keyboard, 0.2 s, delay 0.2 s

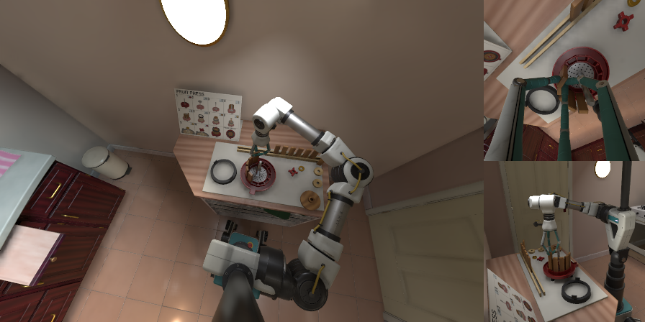R 80 758 420, -2 100 3, 22 4 -98, 6, tips 0 -15 199, 5 4 197, -5 4 197. Base. Camera 946, 0 90 44, 100 0 0

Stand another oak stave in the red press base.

> f10 x6
